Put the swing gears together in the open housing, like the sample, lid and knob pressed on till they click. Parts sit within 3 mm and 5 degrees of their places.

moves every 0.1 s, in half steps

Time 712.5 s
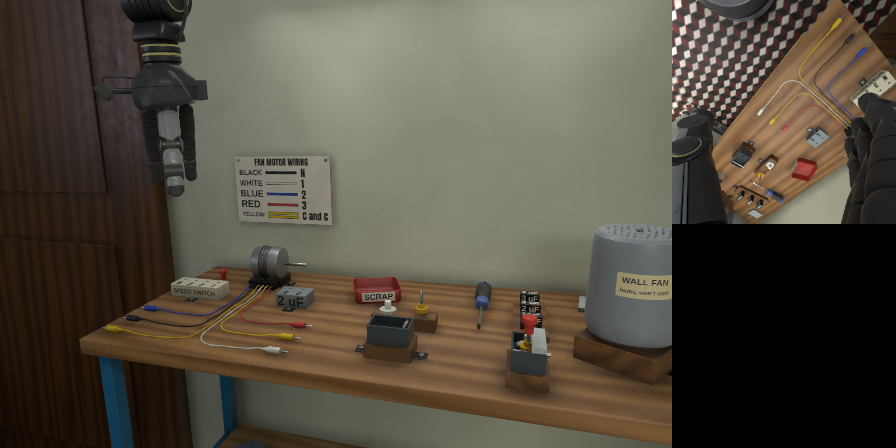C512 R434523461500600501469500595152t500408676i530590678m500590678r470590678e395383379

hold
B503500500
B510500499
B520500499
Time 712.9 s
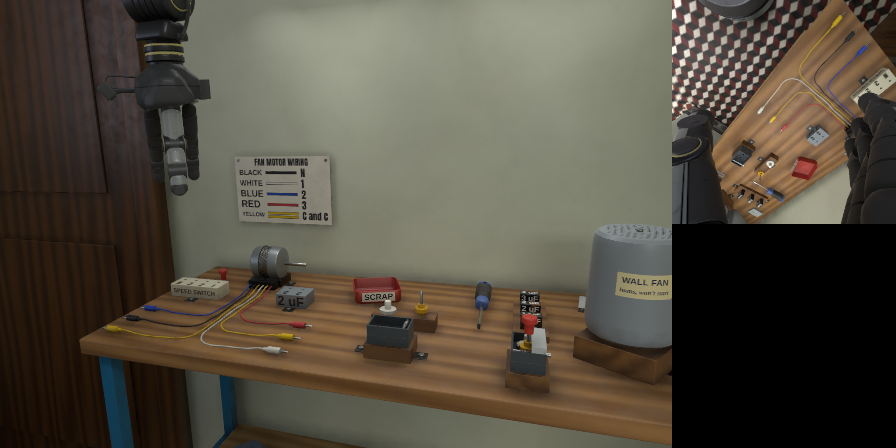C512 R436523462501600501469500595152t500408676i530590678m500590678r470590678e397383379

B531500498
B541500497
B549500496
B556500496
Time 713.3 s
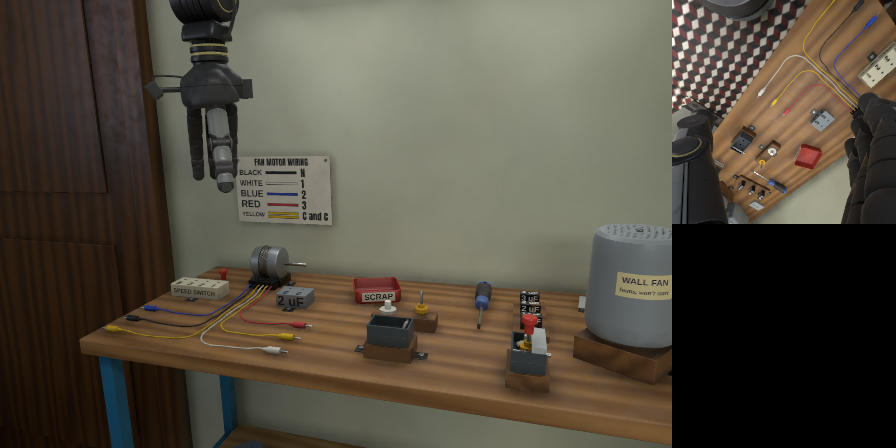C512 R455523467501600501469500595152t500408676i530590678m500590678r470590678e412383384

B562500496
B566500496
B569500495
B570500495
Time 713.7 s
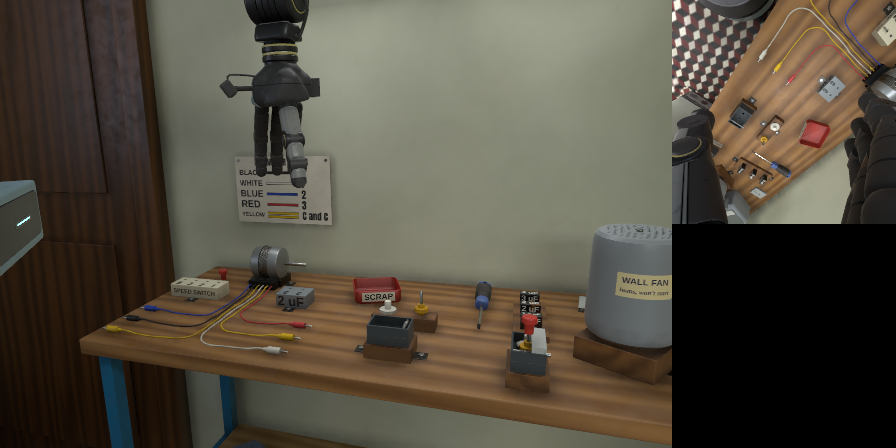C512 R483523474501600501471500596152t500408676i530590678m500590678r470590678e439383391

B569499495
B567499495
B563500497
B557500498
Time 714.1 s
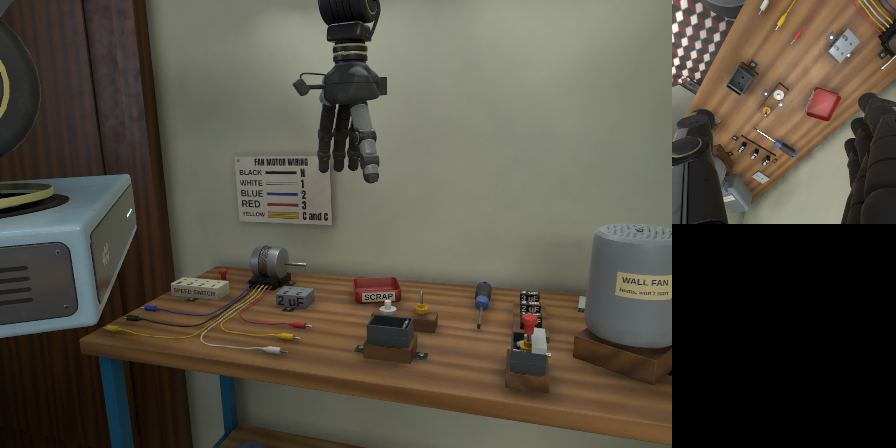C512 R511523481500600501472500596152t500408676i530590678m500590678r470590678e467383399

B550500496
B542500496
B533500498
B523500498
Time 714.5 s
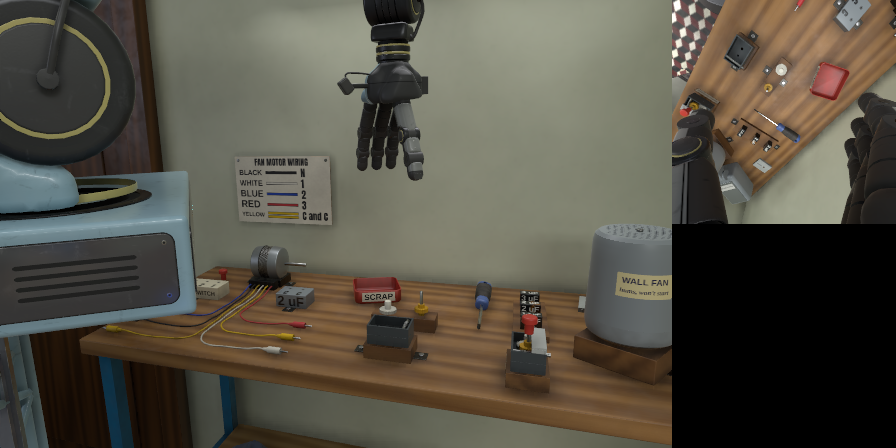C512 R528523485500600500473500596152t500408676i530590678m500590678r470590678e485383403

B513500499
hold
hold
hold
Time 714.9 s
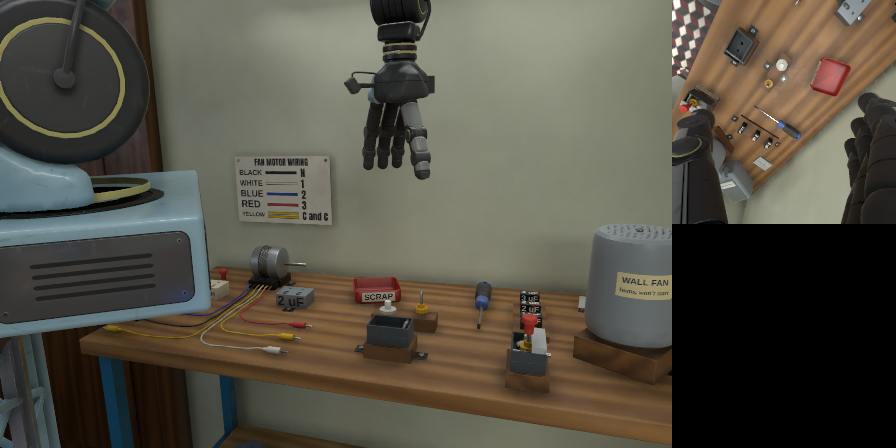C512 R530523485500600500473500596152t500408676i530590678m500590678r470590678e488383404

hold
hold
Ri500502499r500502499
Ri500511495r500511495
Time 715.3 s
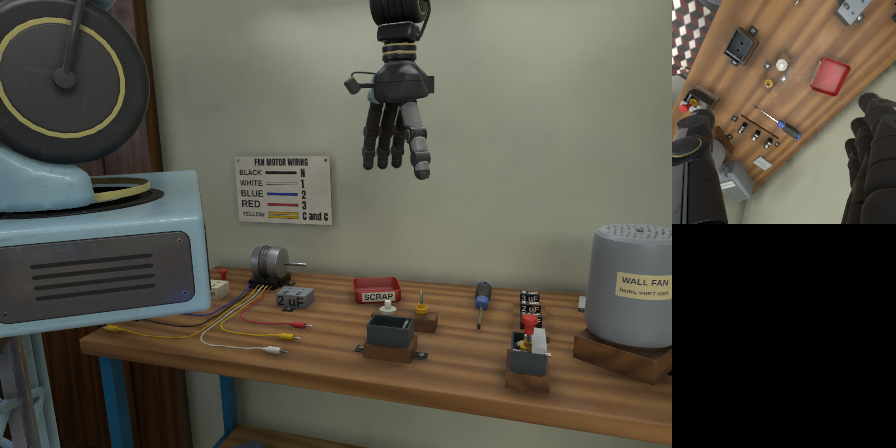C512 R530523485500600500473500596152t500408676i530591678m500590678r470591678e488383404

Ri500517491r500517491
Ri500523487r500523487
Ri500521487r500521487
Ri500518487r500518487
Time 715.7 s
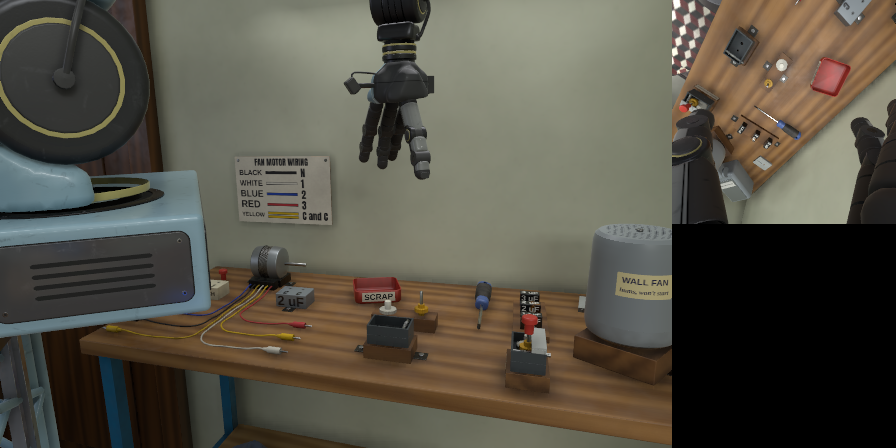C512 R530523485500600500473500596152t500407676i530618663m500590678r470618663e488383404

hold
hold
Ri500503497r500503497
R496510495500494500500t500504500m500497500
R490530491503482500500t500507500i500502498m500493500r500502498
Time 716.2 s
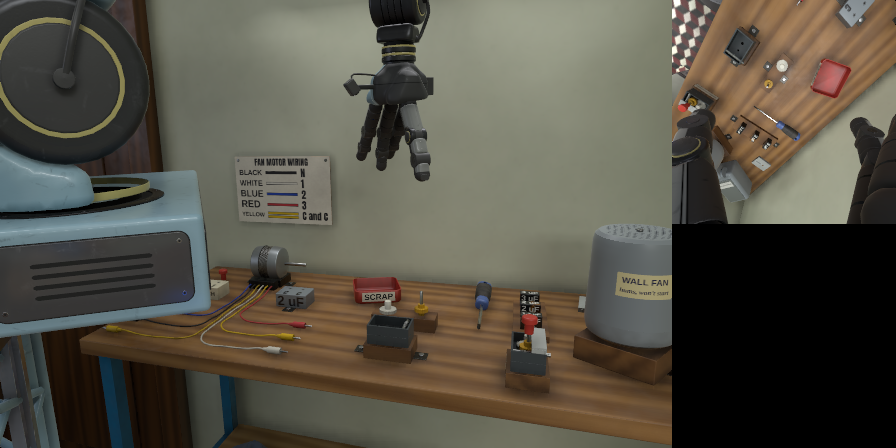C512 R530525484500600501470500595152t500410676i530622659m500588678r470622659e488383404

R484558484504472502500t500509500m500491500
R483582483505468503500t500510500m500490500
R484598484504470502500t500510499i500503497m500490499
R486606486503474503500t500508499m500490499
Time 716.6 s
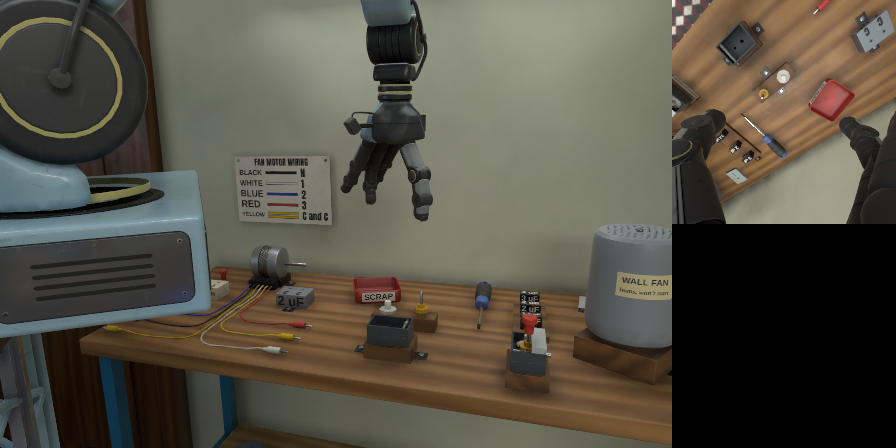C512 R526543481498600503449496586129t500422676i530621660m500574678r470622660e496387406

R485606489503476503500t500507500m500490500
R488606489504480502500t500506500m500490500
R488602489503482500500t500507500m500489500
R490596491503484500500t500507500m500489500
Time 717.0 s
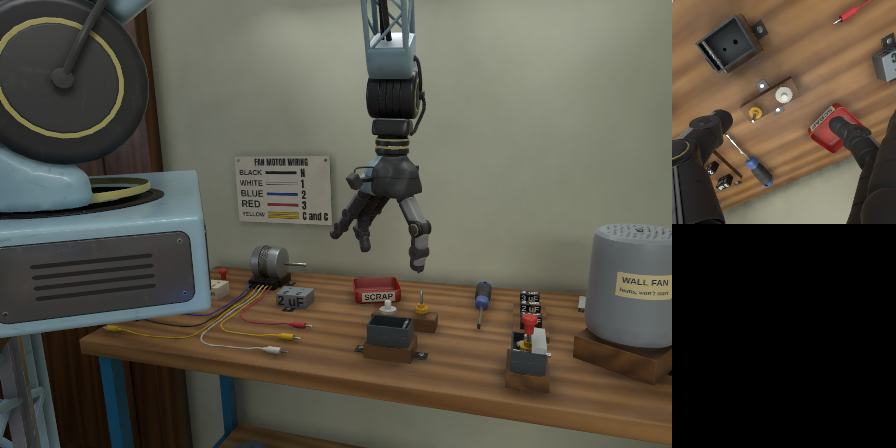C512 R524563479496600504438494579112t500428676i530621660m500563678r470622660e507398415

R495582494503490500500t500508500m500489500
R499568496t500508499m500488500
R499548498t500509500m500488500
R499528498t500509500m500488500
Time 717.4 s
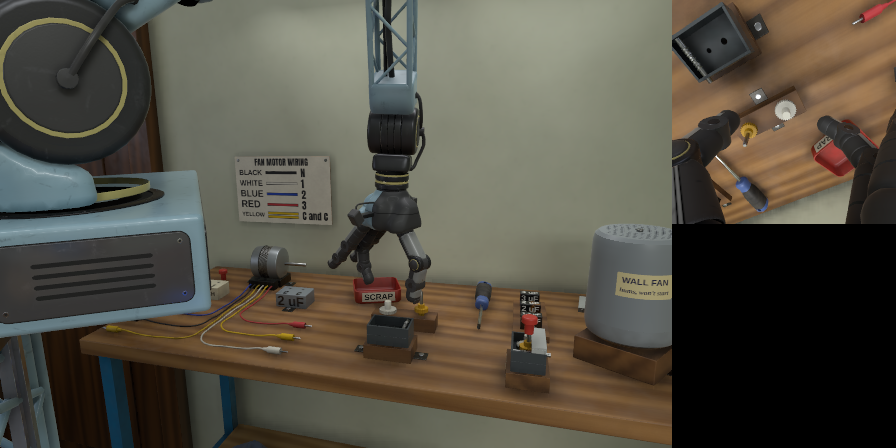C512 R523579479496600505435493576086t500438676i530621660m500548678r470622660e513407422

R500512500t500509500m500489500
Rt500509500m500489500
Rt500509500m500488500
Rt500510500m500488500
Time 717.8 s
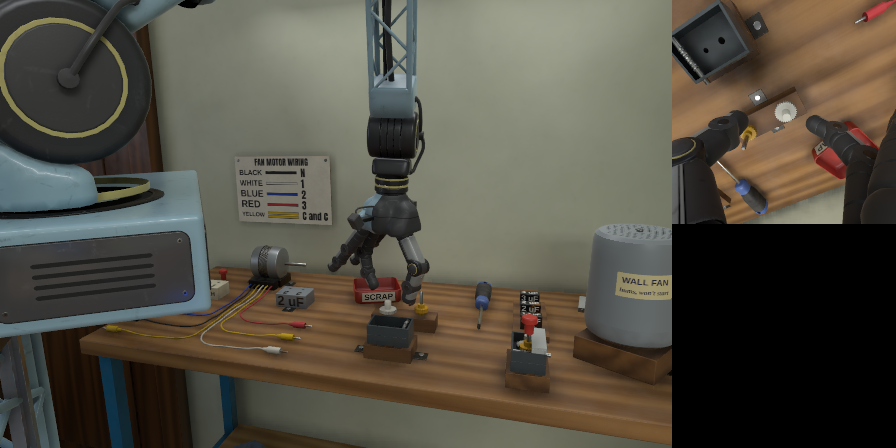C512 R523579479496600505435493576062t500448676i530621660m500534678r470622660e514408423

Rt500511500m500489500
Rt500511500m500495500
Rt500512500m500496500
Rt500512500
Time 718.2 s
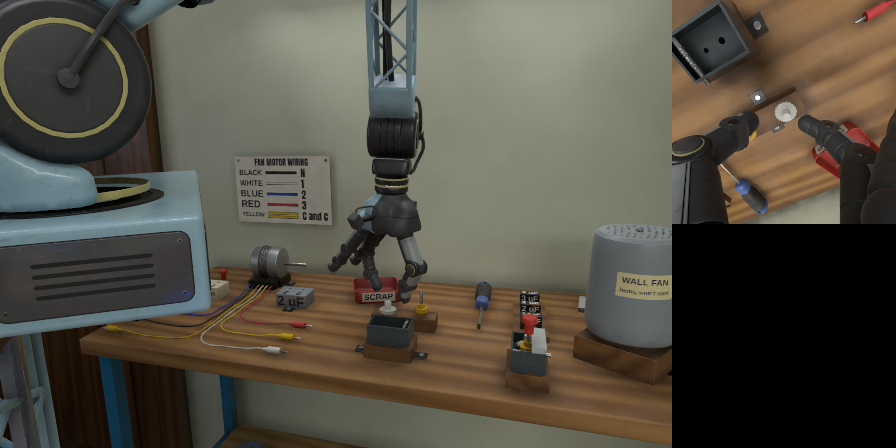C512 R523579479496600505435493576042t500461676i530621660m500526678r470622660e513408423

Rt500512500
Rt500503499m500495499
Rt500513496i500501499m500479493r500500499
Rt500503500i500504496m500501500r500503497
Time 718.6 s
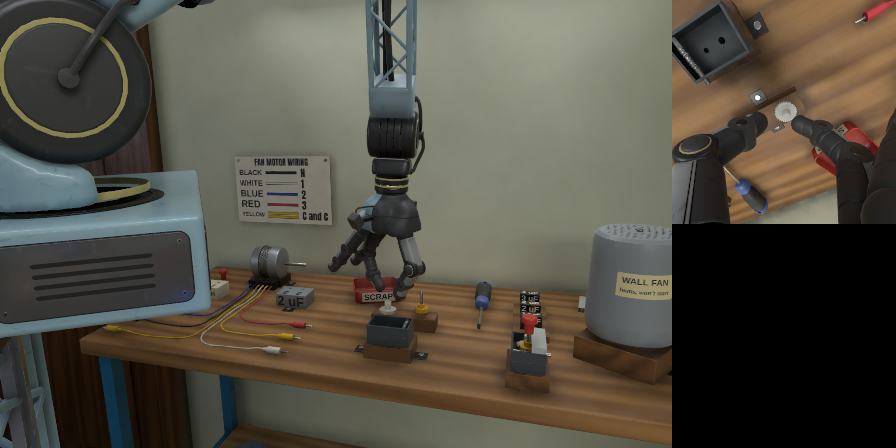C512 R523579479496600505435493576019t500472674i530620661m500514675r470620661e513408423

Rt500503501i500504496m500506502
Rt500500501r500503497
Ri500503497r500503497
Rt500501500
Ri500503497r500503497
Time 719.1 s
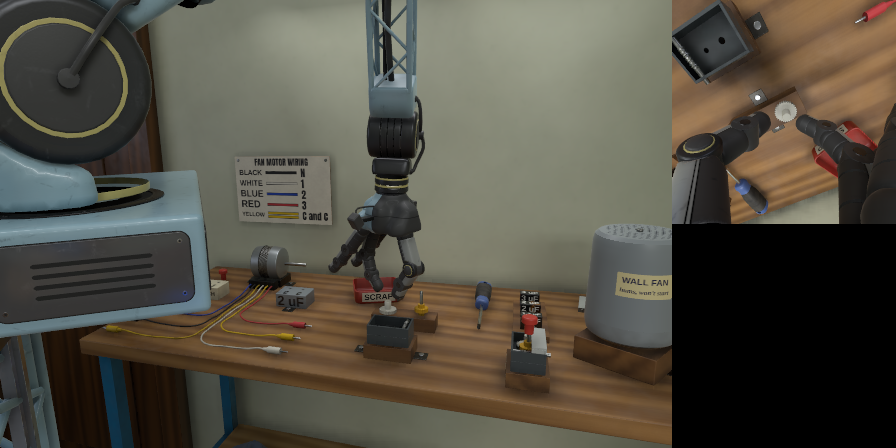C512 R523579479496600505435493576028t500473676i530619662m500524678r470618663e513408423

Ri500503497r500503497
R500502500i500503497r500503497
R501508507i500503497
R502516514t500501500i500507494m500498500r500509493
R502522512i500508493m500499500
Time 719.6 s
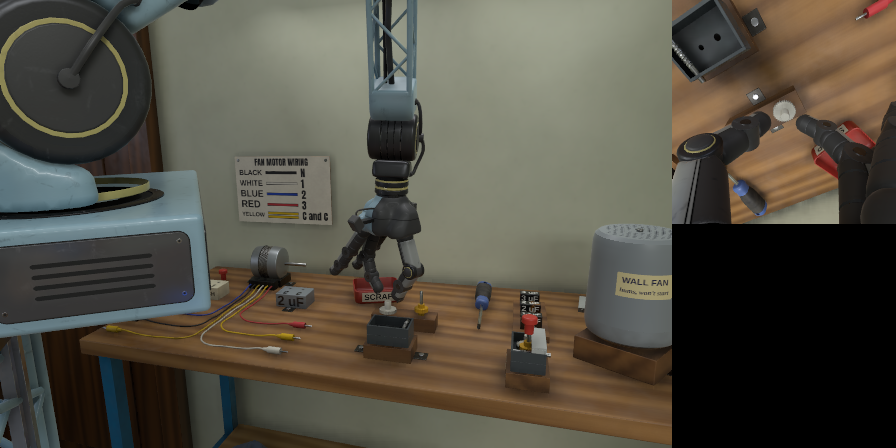C512 R523581480496600505435493576028t500473676i530617663m500524678r470617664e514409425

R501524504t500506499i500506495m500489497r500507494
R500522500t500501500i500504496m500498500r500504496
R500518500t500503500m500498500
R500512500t500504500m500498501
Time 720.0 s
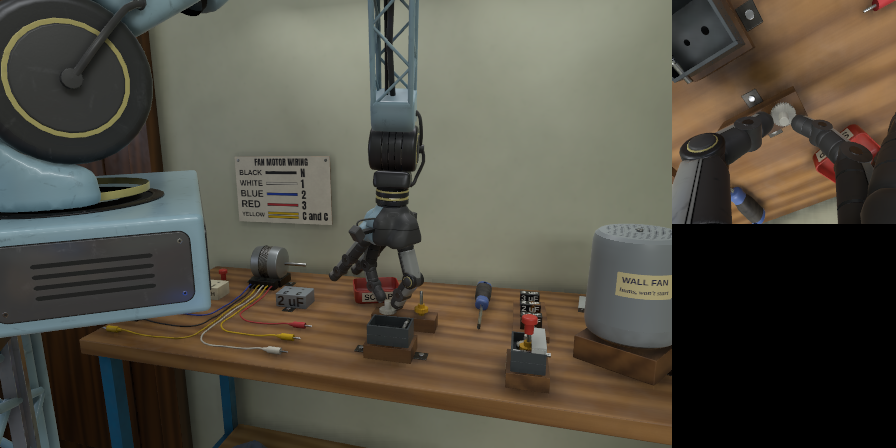C512 R524586481496600505435493576020t500476675i530621660m500519678r470621660e515413428

R500506500t500504501
Rt500504500m500496500
Rt500504500m500495500
Rt500505500
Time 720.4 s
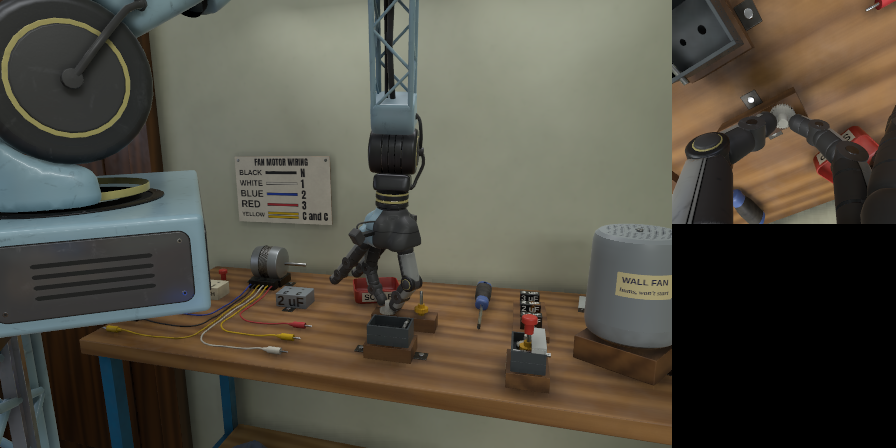C512 R524587481496600505435493576013t500480676i530620661m500516678r470620661e515413429

Rm500495500
R499498498t500505498i500504497m500491496r500504497
R499482498t500514493i500501499m500476488r500501499
R500464500t500523488i500496503m500464479r500496503
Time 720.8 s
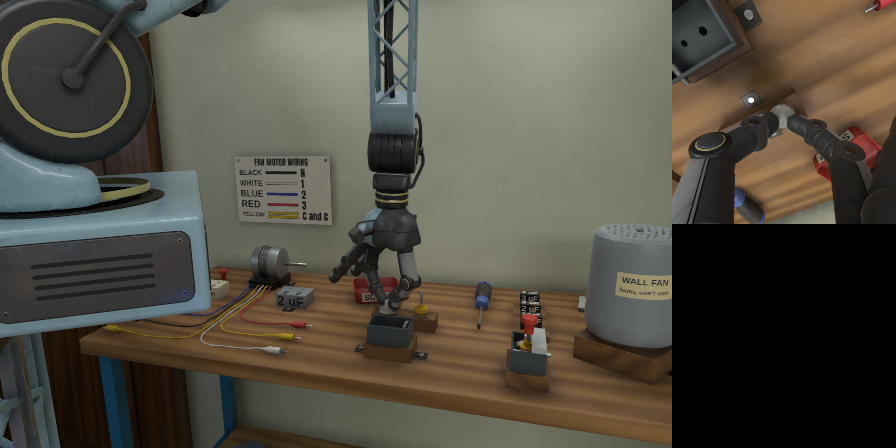C512 R523585481496600505435493576007t500483675i530622660m500513678r470622660e515412428

R500452497t500524488i500492506m500464478r500492506
R500448490i500492506m500463478r500492506
R494448471i500492506r500492506
R492448450i500492505r500492505
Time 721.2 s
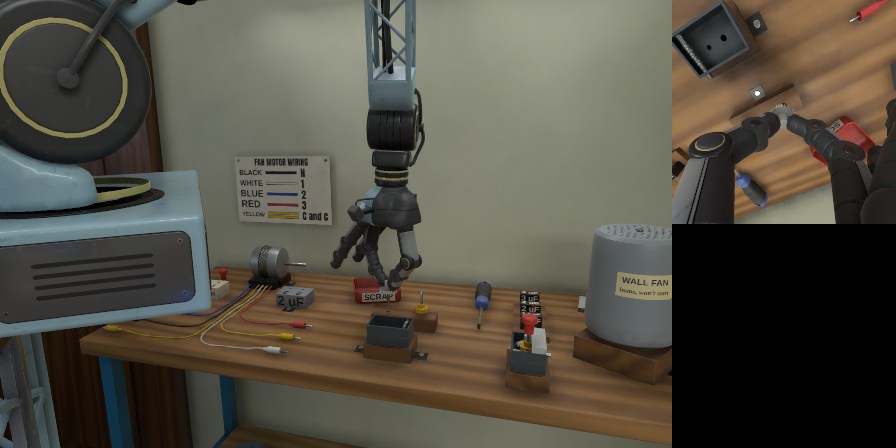C512 R523575478496600505435494576005t500484675i530613667m500512677r470613666e512405420

R487458425i500492505r500492505
R486474408i500492505r500492505
R485490403i500492505r500492505
R486502411i500493504r500493504
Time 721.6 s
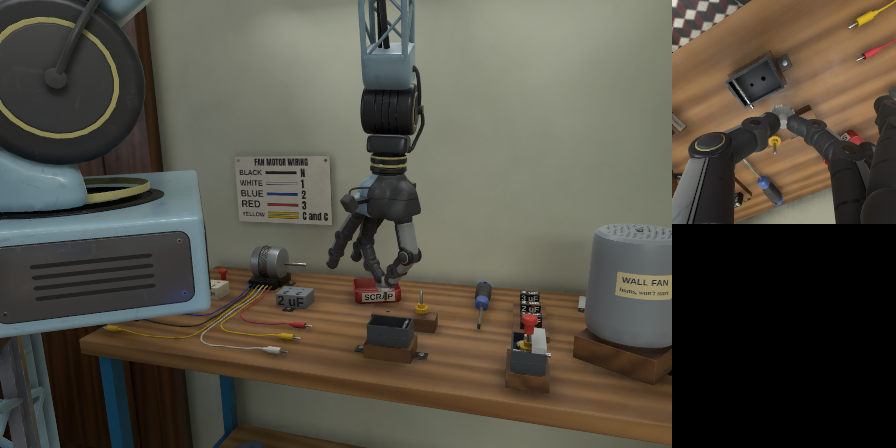C512 R520569460496600506435493576005t500484675i530603673m500512677r470603673e508396408

R490520438
R494534471
R499532493
R500520500i500498500r500498501
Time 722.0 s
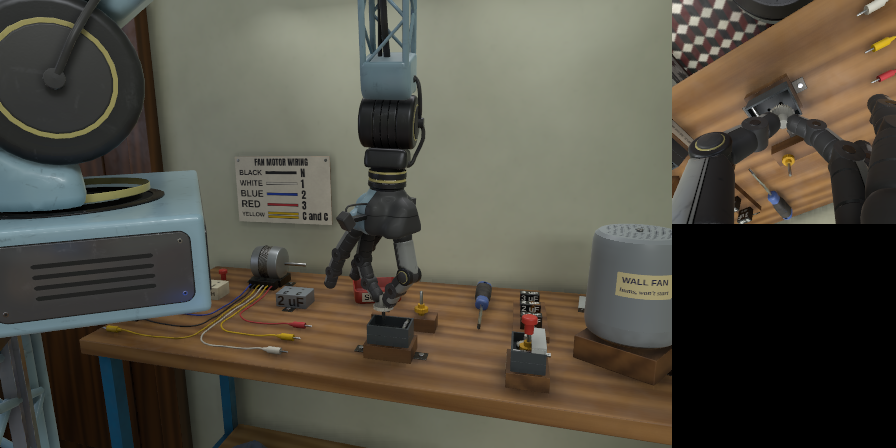C512 R519574452496600505435493576005t500484675i530599675m500512677r470599675e510397409

hold
Ri500498501
Ri500498501
hold
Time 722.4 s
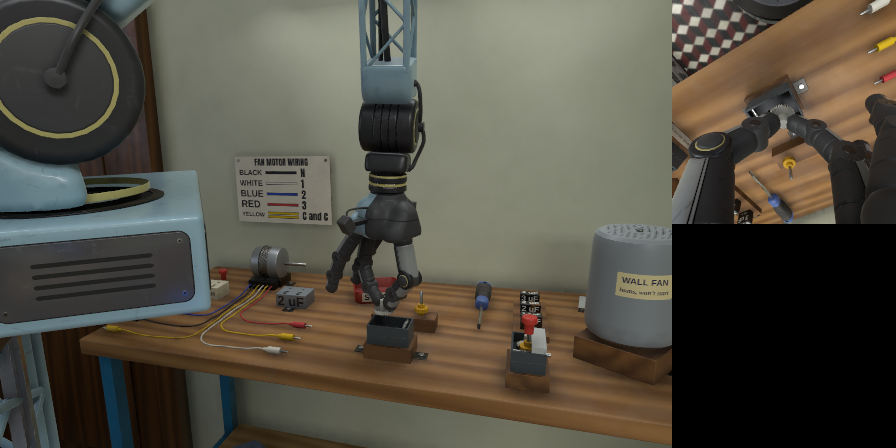C512 R519575452496600505435493576005t500484675i530596676m500512677r470597676e510398409

R500502500
R500506500501500502500
R498512501503500503500
R500514500
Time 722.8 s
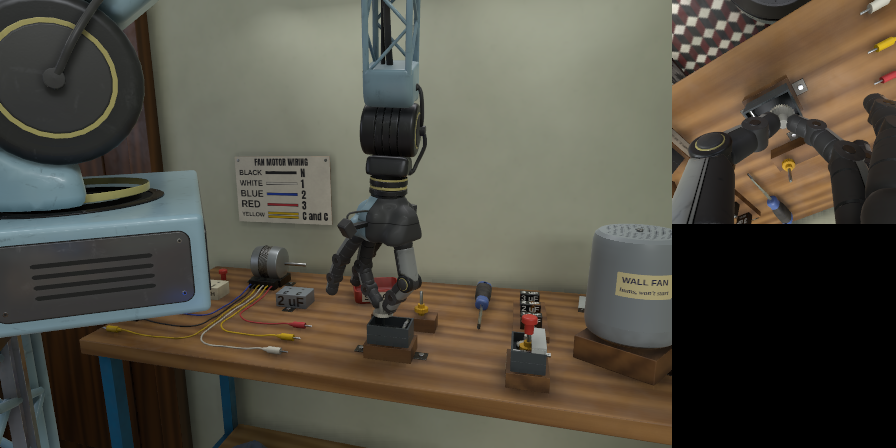C512 R519577452495600506435492576005t500484675i530595676m500512677r470597676e512399409

R500512500
R500510500
R500510500
hold
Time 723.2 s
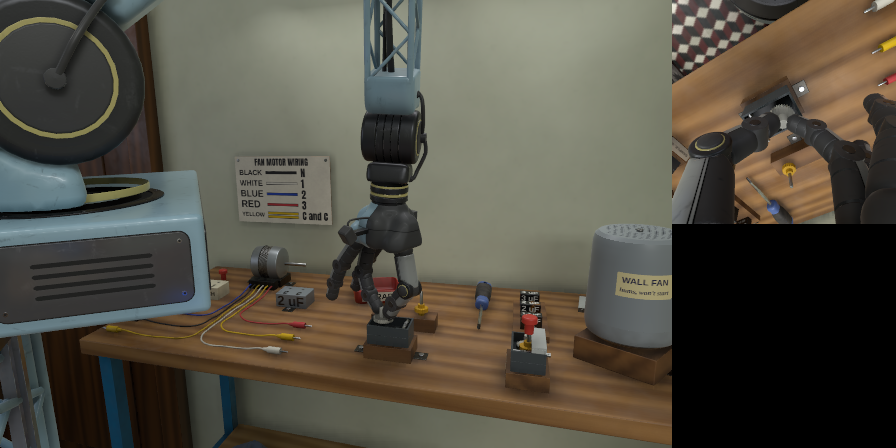C512 R519579452494600506435492576005t500484675i530595676m500512677r470597676e513401411

hold
hold
R500510500
R502520499t500518492m500471485
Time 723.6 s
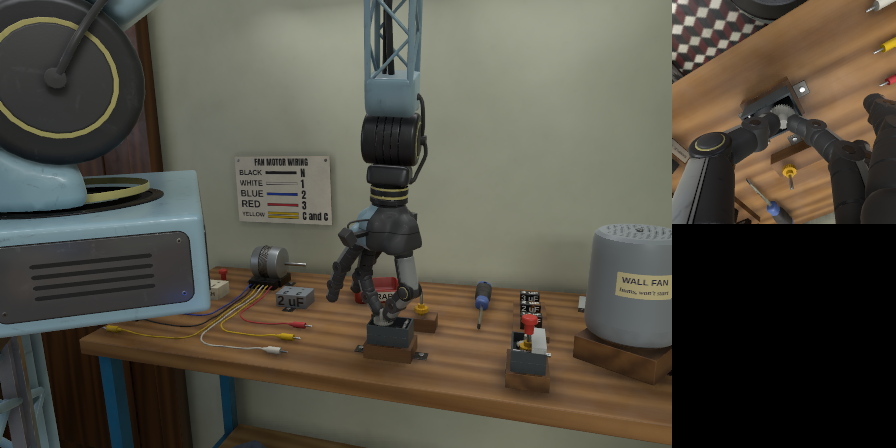C512 R519580452494600506435492576005t500484675i530595676m500512677r470597676e514401412

R500516500t500506498m500490496
R500504500t500499500m500500501
Rm500501500
hold
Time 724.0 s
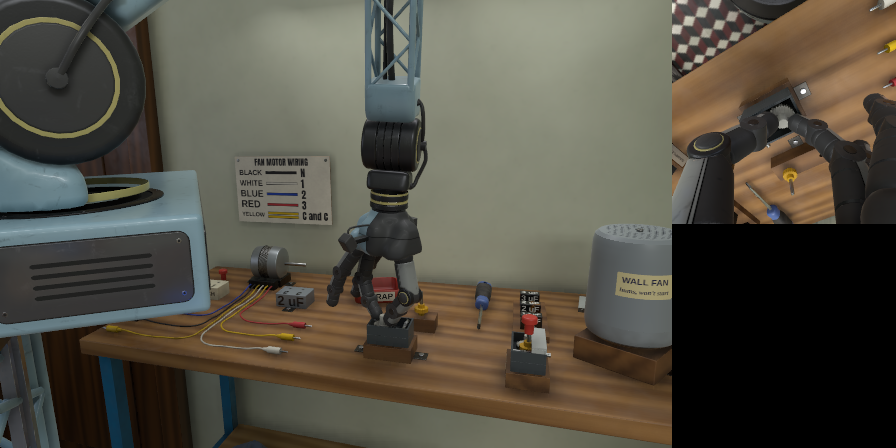C512 R519582452495600506435492576010t500482675i530595676m500515678r470597676e515403413

Rt500500499m500500499
Rt500497499m500502499
Rt500496499m500503499
Rt500496500
